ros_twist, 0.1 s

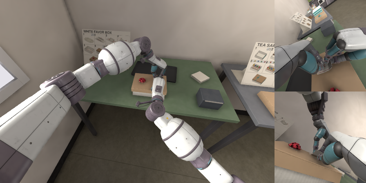R 781 -136 870, 81 -19 -55, 51 -22 83, 0, tips 22 54 152, 25 70 154, 9 56 79. L 827 -140 876, 0 0 -100, -3 100 0, 0, tips 20 -49 153, 30 -63 154, 6 -63 153. Base. Head 0 47. Camera 218 0 1384, 68 0 -73, 0 -100 0

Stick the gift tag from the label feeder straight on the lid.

right_twist: {linear: {x: 0.000, y: 0.000, z: 0.000}, angular: {x: 0.00, y: 0.00, z: 0.00}}
right_gripper: {position: 0.000}
right_thumb: {thumb_x: 0.000, thumb_y: -0.020, thumb_z: 0.005}
right_index: {index_x: 0.000, index_y: 0.015, index_z: 0.005}
right_middle: {middle_x: 0.000, middle_y: 0.000, middle_z: 0.000}
left_twist: {linear: {x: 0.000, y: 0.000, z: 0.000}, angular: {x: 0.00, y: 0.00, z: 0.00}}
left_gripper: {position: 0.000}
left_thumb: {thumb_x: -0.004, thumb_y: 0.012, thumb_z: -0.007}
left_index: {index_x: 0.000, index_y: 0.000, index_z: 0.000}
left_middle: {middle_x: 0.000, middle_y: 0.000, middle_z: 0.000}
cmd_vel: {linear: {x: 0.000, y: 0.000}, angular: {z: 0.00}}
head: {pan: 0.00, tilt: 0.00}
